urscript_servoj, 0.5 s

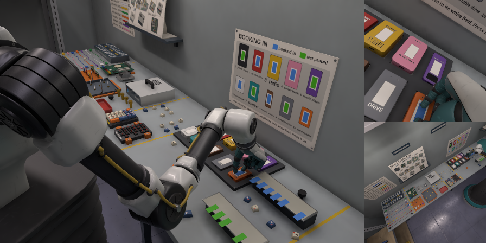R joints 23 15 84 8 -80 34, 536 -341 38, -8 24 -97, 83 -52 -20, 8, tips 15 30 125, 16 62 125, 6 43 74, -10 40 67, -21 39 59. Torso joints 376. Base. Camera -220 -528 634, 77 41 -49, 47 -88 1
servoj([0.4023, 0.2621, 1.4735, 0.1404, -1.4037, 0.5905])
rq_move(233)
set_thumb([0.015, 0.030, 0.125])
set_index([0.016, 0.062, 0.125])
set_middle([0.006, 0.043, 0.074])
set_ring([-0.010, 0.040, 0.067])
set_little([-0.021, 0.039, 0.059])
set_torso([0.376])
set_base([0.000, 0.000, 0.0000])

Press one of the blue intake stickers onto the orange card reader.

servoj([0.4550, 0.2747, 1.4364, 0.1929, -1.5053, 0.5824])
rq_move(230)
set_thumb([0.015, 0.030, 0.124])
set_index([0.015, 0.066, 0.126])
set_middle([0.006, 0.044, 0.075])
